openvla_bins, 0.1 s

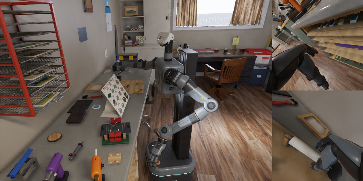R -237 -136 2178, 4 91 41, -100 4 2, 51, tips 16 13 123, 27 80 125, 6 81 125, -16 80 121. L 134 486 1193, 4 91 41, 64 -34 69, 96, tips 17 13 122, 29 -106 123, 6 -107 125, -18 -107 121. Base. Camera 1568, -4 -91 -41

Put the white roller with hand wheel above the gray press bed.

128 131 129 128 128 128 134 128 128 128 128 128 128 128 128 128 128 128 128 128 128 128 128 128 128 255 128 128 128 128 128 128 128 128 128 128 128 128 128 128 128
